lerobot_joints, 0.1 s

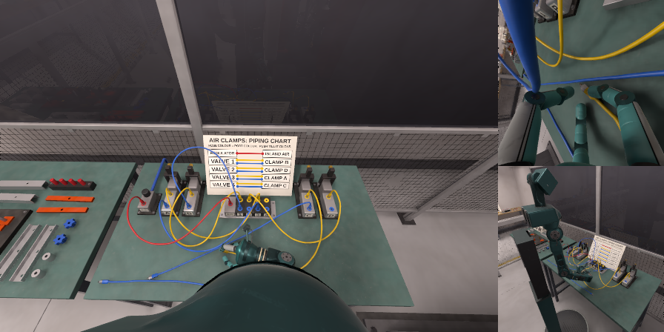R joints 16 -3 65 86 -102 61, 313 161 29, 5 79 -61, -3 -61 -79, 26, tips 0 -21 152, 19 11 153, -19 11 152. Torso joints 829. Base. Head 13 51. Camera 104 17 868, 61 14 -78, 22 -97 0
{"j1.pos": 16.2, "j2.pos": -3.4, "j3.pos": 64.9, "j4.pos": 85.7, "j5.pos": -102.2, "j6.pos": 61.0, "grip.pos": 18, "thumb_x.pos": 0.0, "thumb_y.pos": -21.3, "thumb_z.pos": 152.0, "index_x.pos": 18.7, "index_y.pos": 10.8, "index_z.pos": 152.5, "middle_x.pos": -18.6, "middle_y.pos": 10.7, "middle_z.pos": 152.4, "t1.pos": 828.8, "forward.pos": 0.0, "left.pos": 0.0, "turn_left.pos": 0.0, "pan.pos": 12.9, "tilt.pos": 50.9}

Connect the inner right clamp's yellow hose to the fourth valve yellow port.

{"j1.pos": 16.0, "j2.pos": -2.4, "j3.pos": 63.0, "j4.pos": 85.4, "j5.pos": -102.2, "j6.pos": 60.1, "grip.pos": 18, "thumb_x.pos": 0.0, "thumb_y.pos": -21.6, "thumb_z.pos": 152.1, "index_x.pos": 18.7, "index_y.pos": 10.4, "index_z.pos": 152.6, "middle_x.pos": -18.7, "middle_y.pos": 10.4, "middle_z.pos": 152.4, "t1.pos": 828.8, "forward.pos": 0.0, "left.pos": 0.0, "turn_left.pos": 0.0, "pan.pos": 13.0, "tilt.pos": 50.9}
